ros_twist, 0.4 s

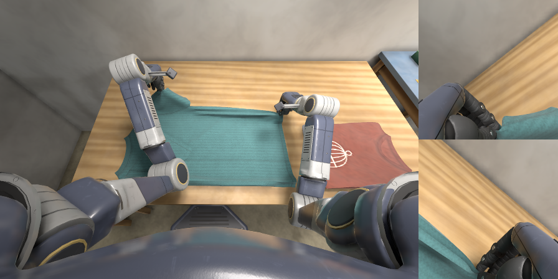R 538 -308 862, 10 0 -99, 99 0 10, 0, tips 15 38 123, 22 49 125, 4 46 125, -13 47 121, -27 48 110. L 589 194 947, 11 1 -99, -99 0 -11, 0, tips 14 -45 124, 22 -53 126, 5 -49 125, -13 -47 121, -28 -49 109. Base. Head 0 62. Camera 98 -1 1433, 47 0 -88, 0 -100 0

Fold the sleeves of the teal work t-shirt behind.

right_twist: {linear: {x: -0.035, y: 0.000, z: 0.021}, angular: {x: 0.00, y: -0.12, z: 0.00}}
right_gripper: {position: 0.000}
right_thumb: {thumb_x: 0.000, thumb_y: 0.000, thumb_z: 0.000}
right_index: {index_x: 0.000, index_y: 0.000, index_z: 0.000}
right_middle: {middle_x: 0.000, middle_y: 0.000, middle_z: 0.000}
right_ring: {ring_x: 0.000, ring_y: 0.000, ring_z: 0.000}
right_little: {little_x: 0.000, little_y: 0.000, little_z: 0.000}
left_twist: {linear: {x: -0.111, y: 0.001, z: 0.048}, angular: {x: 0.00, y: -0.11, z: 0.00}}
left_gripper: {position: 0.000}
left_thumb: {thumb_x: 0.000, thumb_y: 0.000, thumb_z: 0.000}
left_index: {index_x: 0.000, index_y: 0.000, index_z: 0.000}
left_middle: {middle_x: 0.000, middle_y: 0.000, middle_z: 0.000}
left_ring: {ring_x: 0.000, ring_y: 0.000, ring_z: 0.000}
left_little: {little_x: 0.000, little_y: 0.000, little_z: 0.000}
cmd_vel: {linear: {x: 0.000, y: 0.000}, angular: {z: 0.000}}
head: {pan: 0.00, tilt: 0.00}
